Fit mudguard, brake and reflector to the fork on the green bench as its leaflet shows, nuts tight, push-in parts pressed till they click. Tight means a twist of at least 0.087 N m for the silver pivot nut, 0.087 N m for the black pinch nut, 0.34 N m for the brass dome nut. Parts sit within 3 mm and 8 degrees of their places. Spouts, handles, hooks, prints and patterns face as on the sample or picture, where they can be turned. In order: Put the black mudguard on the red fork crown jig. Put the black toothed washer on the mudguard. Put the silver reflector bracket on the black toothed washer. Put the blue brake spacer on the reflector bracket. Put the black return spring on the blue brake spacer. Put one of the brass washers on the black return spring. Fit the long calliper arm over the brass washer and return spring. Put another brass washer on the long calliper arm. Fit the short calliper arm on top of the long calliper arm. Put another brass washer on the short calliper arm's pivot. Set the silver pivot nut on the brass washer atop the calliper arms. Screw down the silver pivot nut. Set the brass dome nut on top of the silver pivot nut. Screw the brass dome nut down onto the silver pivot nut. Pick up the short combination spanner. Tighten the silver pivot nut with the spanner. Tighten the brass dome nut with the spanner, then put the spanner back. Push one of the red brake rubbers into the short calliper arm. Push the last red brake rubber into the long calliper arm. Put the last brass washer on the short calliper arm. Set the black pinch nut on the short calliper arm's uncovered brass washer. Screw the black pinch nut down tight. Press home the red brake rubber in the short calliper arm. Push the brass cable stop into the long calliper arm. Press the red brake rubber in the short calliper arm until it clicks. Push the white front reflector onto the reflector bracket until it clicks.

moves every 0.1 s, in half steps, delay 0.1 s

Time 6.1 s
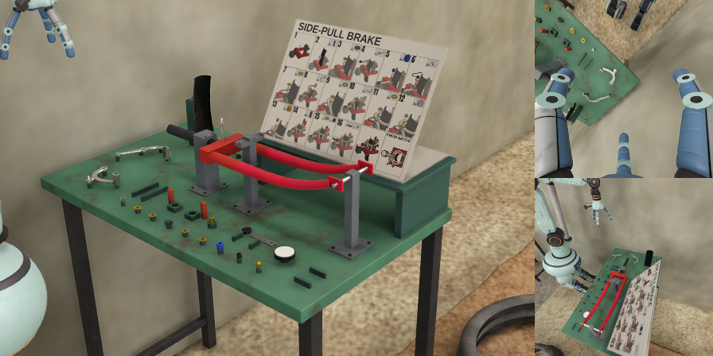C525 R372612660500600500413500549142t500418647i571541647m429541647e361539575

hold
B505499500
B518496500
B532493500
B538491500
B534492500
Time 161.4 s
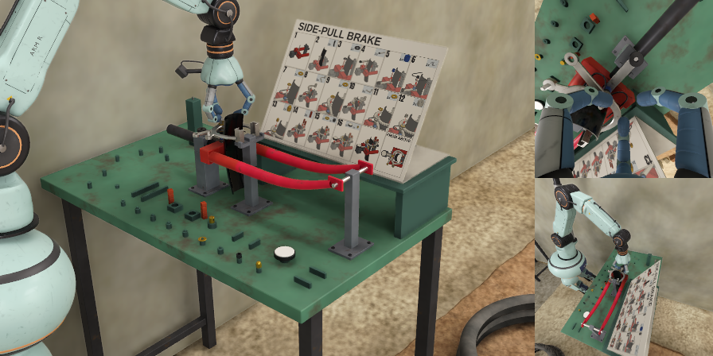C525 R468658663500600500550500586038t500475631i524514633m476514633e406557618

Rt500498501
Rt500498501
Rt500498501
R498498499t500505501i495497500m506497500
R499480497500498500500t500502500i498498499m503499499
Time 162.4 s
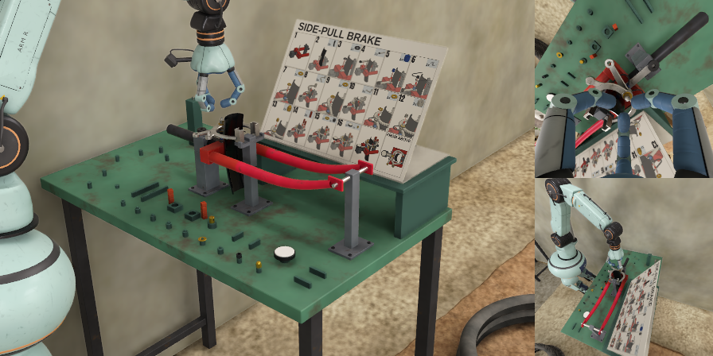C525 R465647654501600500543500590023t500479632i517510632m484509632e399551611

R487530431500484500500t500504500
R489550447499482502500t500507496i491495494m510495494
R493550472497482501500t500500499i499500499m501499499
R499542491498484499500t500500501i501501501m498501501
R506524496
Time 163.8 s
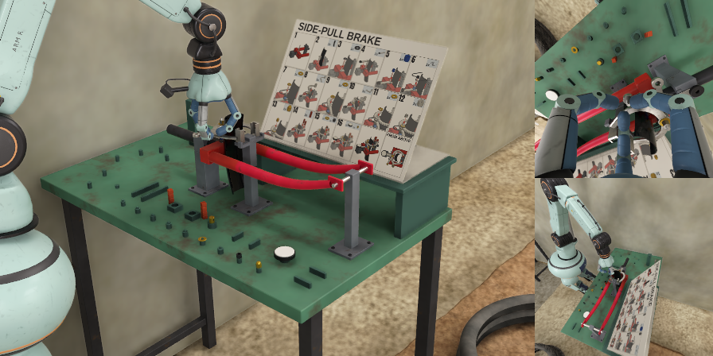C525 R464658639500600500526500596017t500484633i515509633m486508633e398549607

Ri497498499
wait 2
R503500497
Ri497498498
hold
Ri496498498
hold
Ri496498498
R501498496
R498488495500504500500i496498498
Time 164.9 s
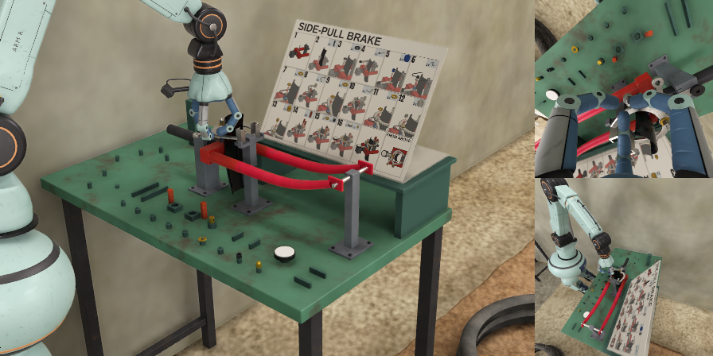C525 R464658639500600500526500596017t500484633i515509633m486508633e399549607

R495478490500508500500
R496486464500512500500
R501506439500514500500i499499499
R512524419500518500500i502500501
R522538410500520500500i502501501
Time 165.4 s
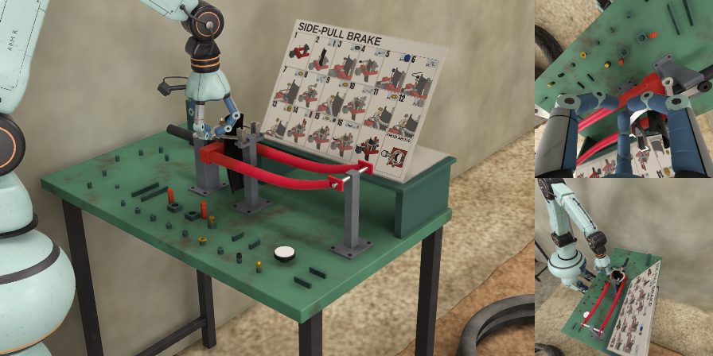C525 R463656632501600500534500594015t500484633i511507631m486508633e396547604

R530546407500522500500i502501501
R533548410500524500500
R536550411498526499500
R538550414498526499500
R539552416498530499500
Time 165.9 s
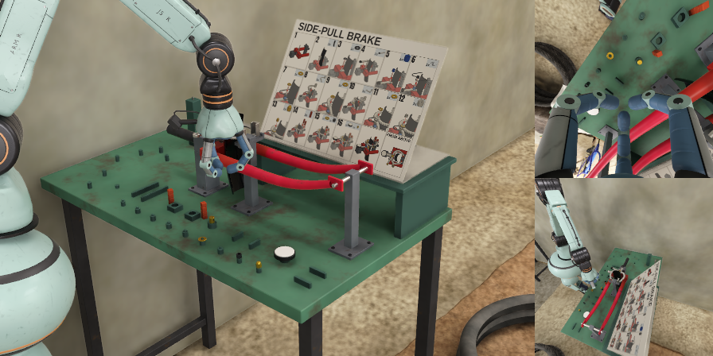C525 R471668607500600500553500585016t500484633i514508632m486508633e406550599

R539554416498532499500
R539552423500534500500
R537550428500536500500
R534548436499536497500
R529544444499536497500
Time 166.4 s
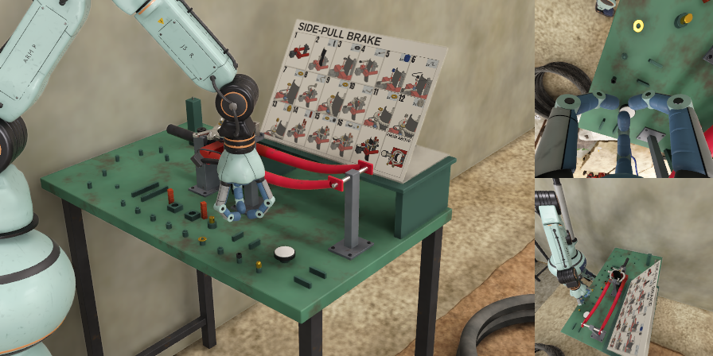C525 R481681588500600500574500567016t500484633i514508632m486508633e422558592

R525540454498536499500
R520538463498534499500
R513534475500532500500
R510526484501530498500
R505514493499518497500
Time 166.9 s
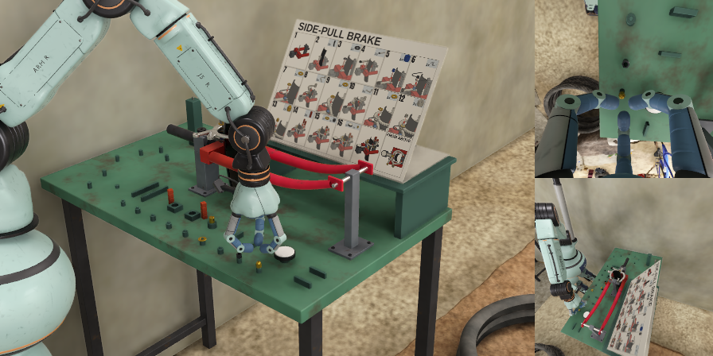C525 R488693574500600500593500537016t500484633i514508632m486508633e432566586

R501504498498506499500
hold
hold
R498516499
R496530501502500501500
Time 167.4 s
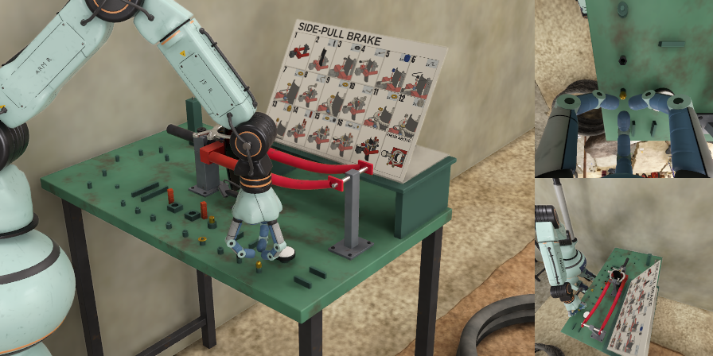C525 R489695573500600499596500529016t500484633i514508632m486508633e433567586

R497534501
R500528500
R500516500
hold
hold
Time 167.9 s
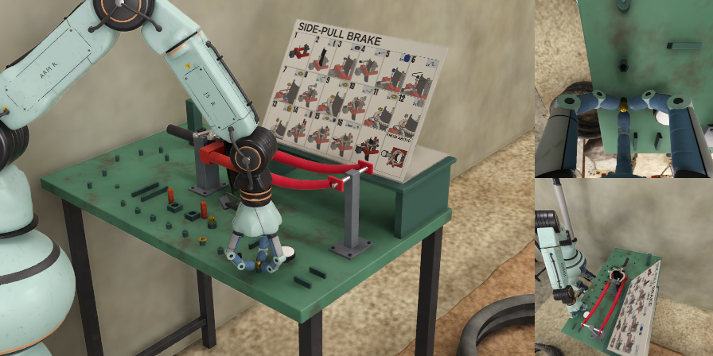C525 R489702573500600500596500529016t500484633i514508632m486508633e436571585

hold
Rt500505500i496498500m504498500
hold
Rt500505500i496498500m504497500
Rt500505500i496497500m504497500
Rt500501499i499499499m501499499
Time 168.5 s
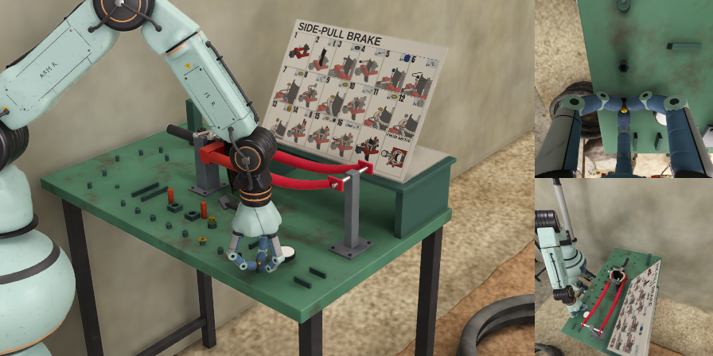C525 R488702573500600500596500529008t500489633i510506633m489506633e436571585

R500502500t500503497i495497496m505498496
Rt500505495i492495493m508496493
Rt500506495i491495493m509495493
Ri492496494m508495494
Rm507496495
hold
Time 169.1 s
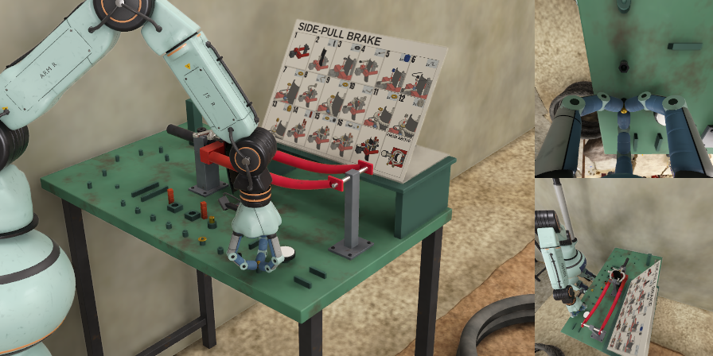C525 R488702573500600500596500529005t500490632i509505631m490505631e436571585

Rt500505497
hold
R500496500500498500500
R499478502500494500500
R497456508500488500500
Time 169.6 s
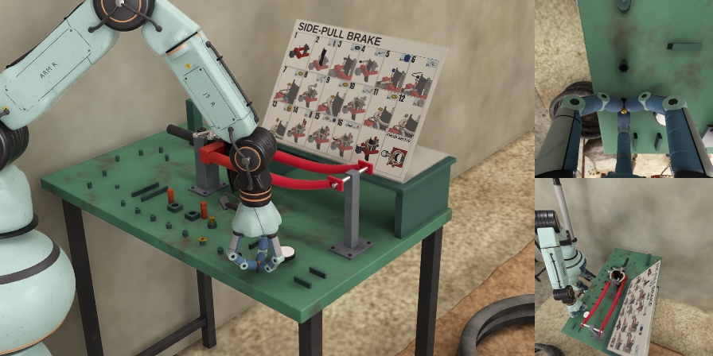C525 R488702573500600500596500529005t500490632i509505631m490506631e436571585

R494434523500482500500
R489420541500478500500
R488414557500474500500
R485418565500476500500
R482422572499476502500
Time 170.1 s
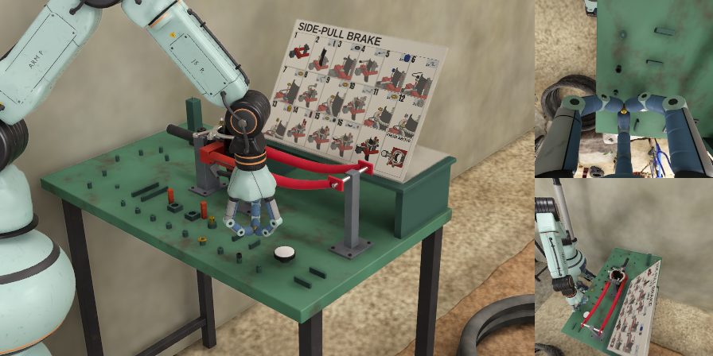C525 R486684581501600500589499545005t500490632i509505631m490506631e425561590

R481428576499478502500
R481432582500478500500
R481436587502478501500
R479444586501478503500
R481448589501476503500
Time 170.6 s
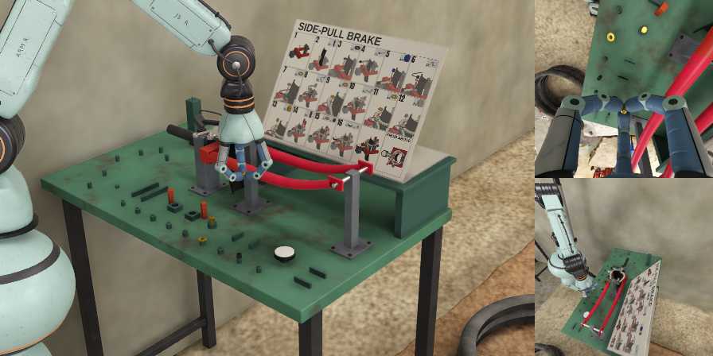C525 R482666600501600500579500562005t500490632i509505631m490506631e410552598

R479452592502476501500
R478456596500476500500
R475462597500474500500
R477468598502472501500
R477476600502470501500
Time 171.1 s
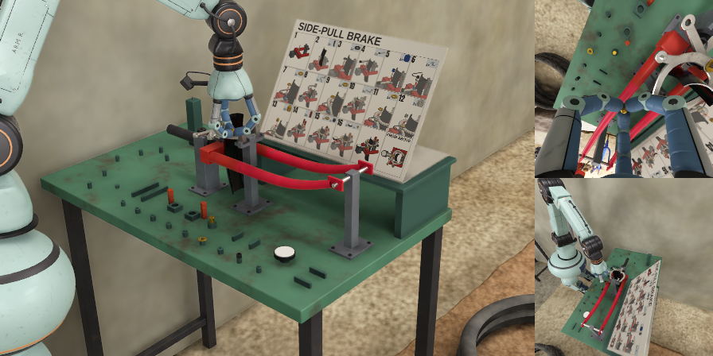C525 R475652628501600499561500579005t500490632i509505631m490506631e402549604

R477482600502470501500
R478494596502466501500
R481506582502466501500
R486518557502468501500
R493524531500474500500
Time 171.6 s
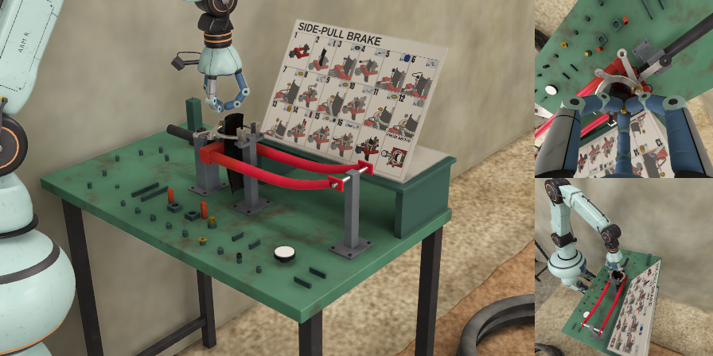C525 R469648651500600500537500593005t500490632i509505631m490506631e401552611

R498518512500484500500
hold
R500500500502500501500
hold
hold
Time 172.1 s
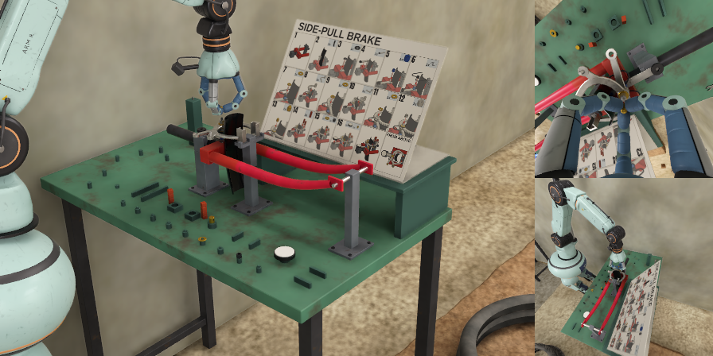C525 R468652658500600500522500597005t500490632i509505631m490506631e403553613

hold
R501504498
R501510498
R501512498
R501510498
R499510497i493495495
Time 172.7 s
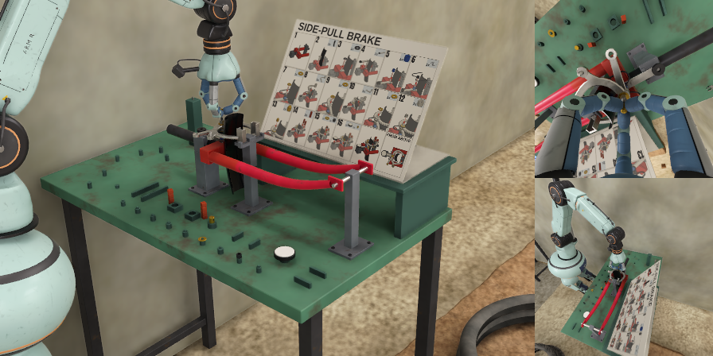C525 R468654657500600500523500597005t500490632i509505631m490506631e403553614

R498512499
R500508500
hold
R500500500
hold
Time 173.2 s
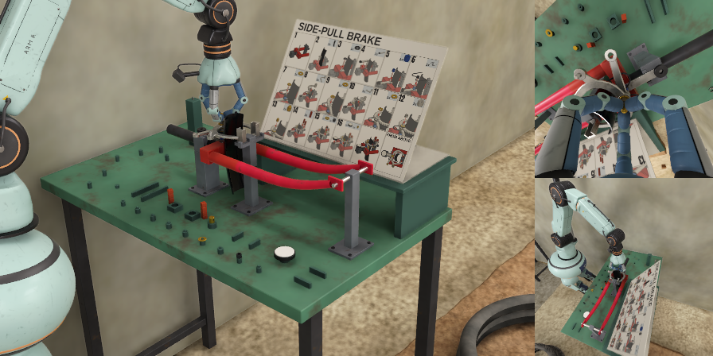C525 R468656657500600500523500597005t500490632i509505632m490506632e404554614

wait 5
Rt500503498i495497497m505497497
R500498500500502500500t500501499i499499499m501499499
Rt500498500i501501500m499501500
R497498501500504500500t500496500i503502500m497502500
R497500503500510500500t500493500i506503500m494503500
R496502505500516500500t500484500i513508500m485508500
